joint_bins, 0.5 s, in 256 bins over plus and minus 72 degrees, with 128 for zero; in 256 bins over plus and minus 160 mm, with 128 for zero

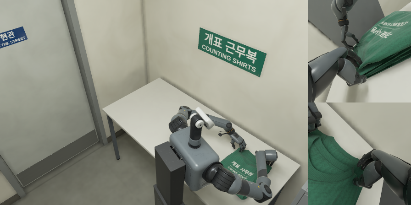R joints 46 30 -58 74 42 -55 31, 658 -84 59, -14 -4 -99, 92 37 -14, 39, tips 17 19 124, 26 75 125, 6 74 125, -15 75 121. L joints 41 53 -58 87 107 -37 -56, 583 130 59, 7 -21 -97, -32 92 -22, 38, tips 17 -20 123, 26 -74 124, 6 -74 125, -15 -75 121. Torso joints 743. Base. Camera -532 -727 1668, 33 68 -65, 89 -46 -4

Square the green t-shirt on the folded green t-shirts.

129 130 126 131 128 128 130 110 128 127 128 128 129 128 128 129 128 128 129 128 129 130 127 131 126 129 131 115 128 129 128 128 127 128 128 127 128 128 126 128 128 128 128 128
